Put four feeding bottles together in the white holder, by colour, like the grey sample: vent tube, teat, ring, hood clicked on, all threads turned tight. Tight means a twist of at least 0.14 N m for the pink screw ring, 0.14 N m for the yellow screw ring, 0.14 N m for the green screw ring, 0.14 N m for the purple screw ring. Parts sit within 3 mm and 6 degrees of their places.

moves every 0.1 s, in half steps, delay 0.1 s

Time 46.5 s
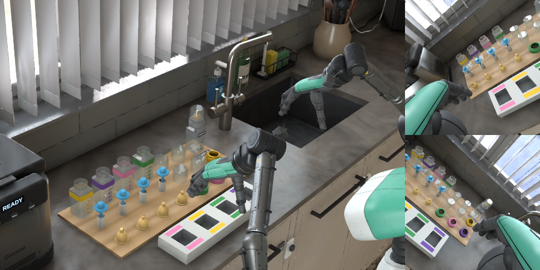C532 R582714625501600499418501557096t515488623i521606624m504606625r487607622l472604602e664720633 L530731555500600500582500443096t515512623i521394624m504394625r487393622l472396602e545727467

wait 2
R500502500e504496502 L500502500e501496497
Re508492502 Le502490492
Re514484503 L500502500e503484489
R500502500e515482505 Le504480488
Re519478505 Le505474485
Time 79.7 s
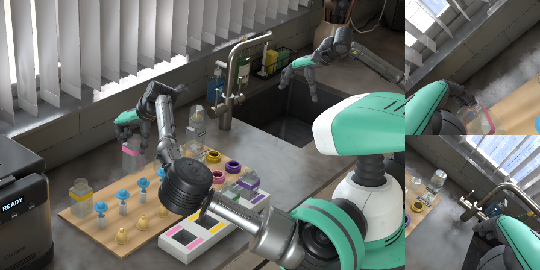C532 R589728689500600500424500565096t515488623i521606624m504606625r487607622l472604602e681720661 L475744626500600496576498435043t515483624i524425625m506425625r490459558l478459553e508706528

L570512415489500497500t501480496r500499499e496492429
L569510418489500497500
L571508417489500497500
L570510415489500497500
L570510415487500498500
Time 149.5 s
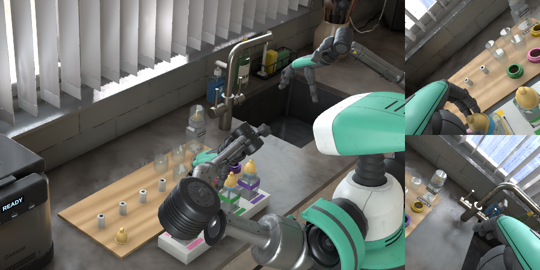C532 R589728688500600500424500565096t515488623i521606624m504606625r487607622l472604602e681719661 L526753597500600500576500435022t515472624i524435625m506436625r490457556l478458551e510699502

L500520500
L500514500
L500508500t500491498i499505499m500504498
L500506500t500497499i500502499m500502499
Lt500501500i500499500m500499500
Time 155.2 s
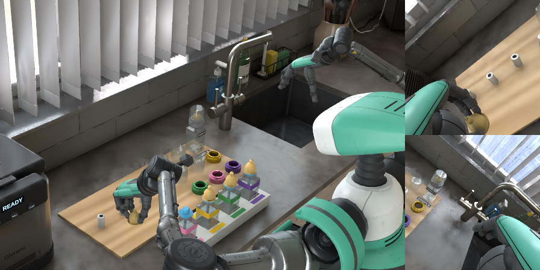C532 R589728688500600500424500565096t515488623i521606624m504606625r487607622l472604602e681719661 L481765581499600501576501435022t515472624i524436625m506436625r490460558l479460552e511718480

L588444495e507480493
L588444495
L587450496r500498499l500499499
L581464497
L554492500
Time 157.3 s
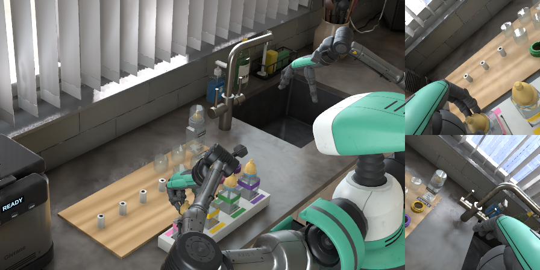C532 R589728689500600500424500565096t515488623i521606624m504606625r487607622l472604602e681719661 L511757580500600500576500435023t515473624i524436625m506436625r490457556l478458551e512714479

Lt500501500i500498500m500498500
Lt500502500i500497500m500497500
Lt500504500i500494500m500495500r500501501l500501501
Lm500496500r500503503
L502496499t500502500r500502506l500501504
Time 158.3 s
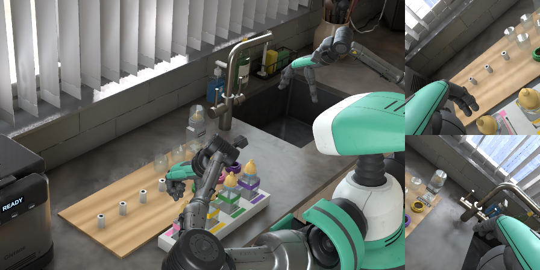C532 R589728689500600500424500565096t515488623i521606624m504606625r487607622l472604602e681719661 L510748579500600500576500435034t515478624i523429625m506429625r490460563l479461558e513712479

L446452442r500500502
L433468429r500500502
L429474426r500500502
L430478428
L439480434
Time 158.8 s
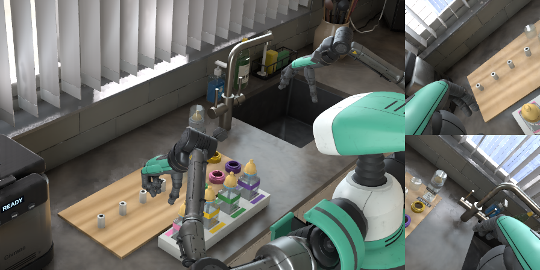C532 R589728688500600500424500565096t515488623i521606624m504606625r487607622l472604602e682719661 L495737563500600500576500435034t515478624i523429625m506429625r490460566l478461559e518719469

L452486449499498498500
L467490466
L483494484
hold
L500500500
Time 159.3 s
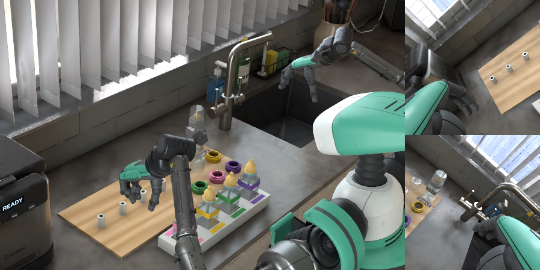C532 R589728688500600500424500565096t515488623i521606624m504606625r487607622l472604602e682719661 L486734554501600500577500436034t515478624i523429625m506429625r490460566l478461559e522724464

hold
B500501500
B500507500
B500519501
B500532501
B500543501
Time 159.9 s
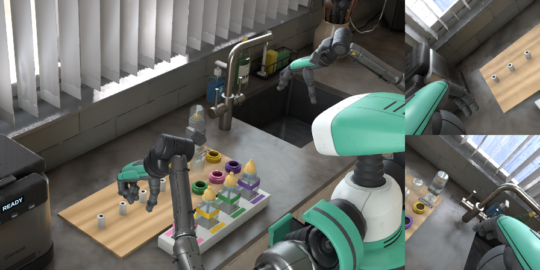C532 R587728686500600499424500565096t515488623i521606624m504606625r487607622l472604602e679719659 L484734551500600499577500436034t515478624i523429625m506429625r490460566l478461559e520724461

B500550502
B499554502
B499552502
B500545501
B500535501
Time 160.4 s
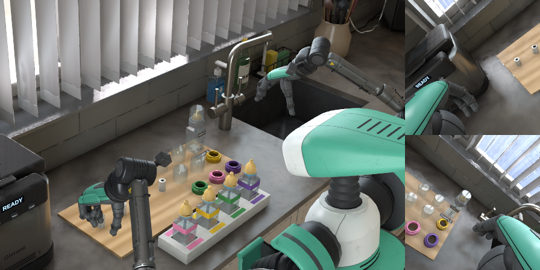C532 R568727664500600500423500564096t515488623i521606624m504606625r487607622l472604602e663719640 L465735528501600500577500436034t515478624i523429625m506429625r490460566l478461559e504724441

B500524501
hold
hold
hold
hold
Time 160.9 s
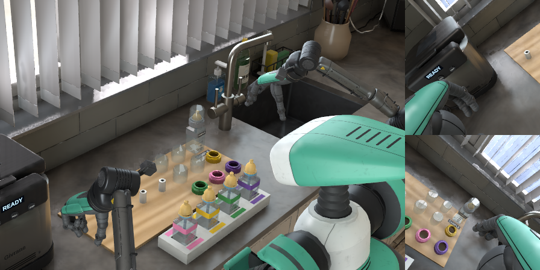C532 R563728658500600500423500564096t515488623i521606624m504606625r487607622l472604602e655719632 L460734522501600500577500437034t515478624i523429625m506429625r490460566l478461559e497725433

hold
hold
L498500497
hold
hold
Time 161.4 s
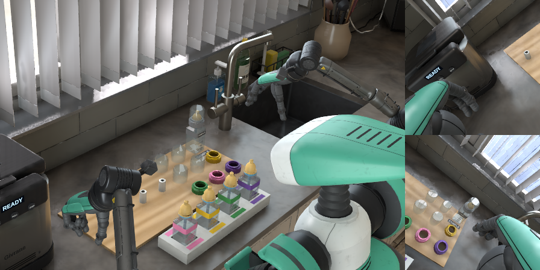C532 R562728658500600500423500564096t515488623i521606624m504606625r487607622l472604602e655719632 L460734522500600500577500437034t515478624i523429625m506429625r490460566l478461559e498724433

hold
hold
hold
Ri501500500r500492501l500499501
Ri502500500m501500500r500462496l502480507
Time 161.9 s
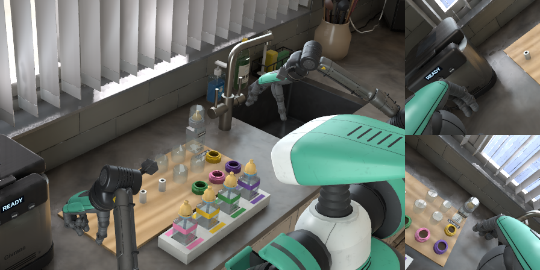C532 R563728658500600500423500564096t515488623i521606624m504606625r487607622l472604602e656719632 L461734522500600500577500437034t515478624i523429625m506429625r490460566l478461559e498724433

Rm502500500r502437471l505448499
Ri502500500m502500500r502445450l507437472
Rr502471450l505456452
Rr501494474l502485459
Rl500500480
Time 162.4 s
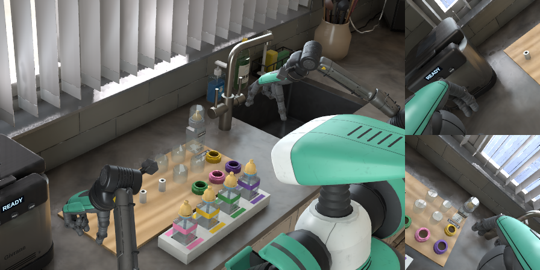C532 R563728658500600500423500564096t515488623i524605624m506606625r489540572l479537571e656719632 L461734523500600500577500437034t515478624i523429625m506429625r490460566l478461559e498724433

Rr501500498
R497508502500504500500t500505501i500492501m500494500r500501496l501500498
R490526506500512500500t500511501i500486501m500489500
R481550512500524500500t500511501i500486501m500488500r500500498
R472574520500536500500t500513500i500489500m500488500
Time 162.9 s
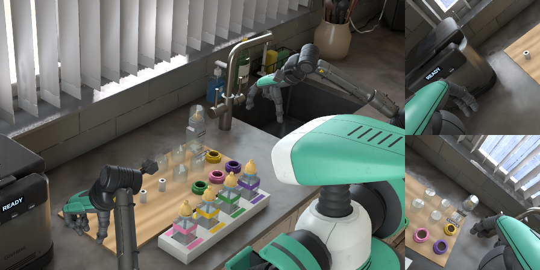C532 R561733660500600500429500570082t515497624i524593626m506597625r490540566l479539560e655720633 L461734522500600500577500437034t515478624i523429625m506429625r490460566l478461559e498724433

R466590525500544500500t500511500i500496500m500489500
R463598528501548502500t500506500i500496500m500495500
R462600526501550502500t500504500i500497500m500495500
R462600526501550502500t500507500m500498500r500500499l500500499e446494519
R462598526500548500500t500502500i500499500l500501500e437492520
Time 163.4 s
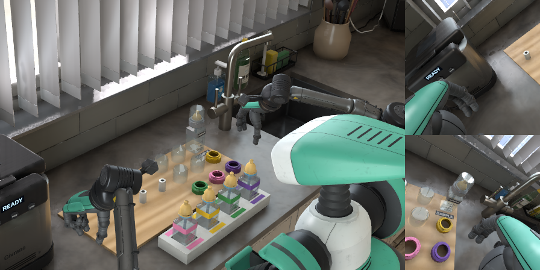C532 R553755666500600499460501592064t515507624i524586626m506587625r490540566l479539560e648720636 L461734523500600500577500437034t515478624i523429625m506429625r490460566l478461559e498724433

R464594525500548500500t500506500i500498500m500497500l500500499e433496520
R472582520501538502500t500498500i500500499m500499500l500500501e441502515
R483560510503522501500i500500499
R493536504501510502500i500501500m500501500r500500501
R498514501
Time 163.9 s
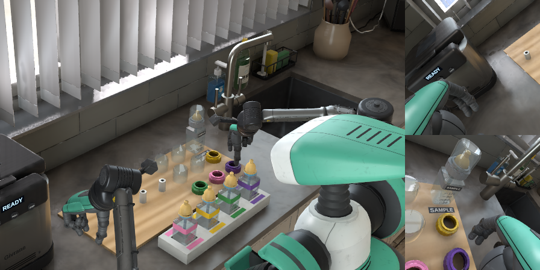C532 R545776670500600500490500600060t515509624i524585625m506585625r490540566l479539560e634720640 L460734523500600500577500437034t515478624i523429625m506429625r490460566l478461559e498724433

R502502499500500500500
R502500499
hold
hold
R500514500
R500528500t500503500i500497500m500497500
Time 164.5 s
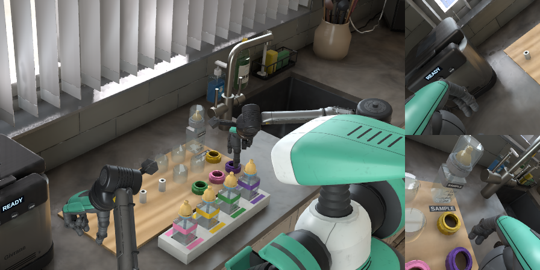C532 R545777670500600500491500600061t515509624i524585625m506585625r490540566l479539560e633720640 L461734523500600500577500437034t515478624i523429625m506429625r490460566l478461559e498724433

R500536500t500505500i500495500m500495500
R500530500t500505500i500495500
R502522499t500505500i500495500m500495500
R502510499t500504500i500495500m500495500
Rt500504500i500495500m500495500
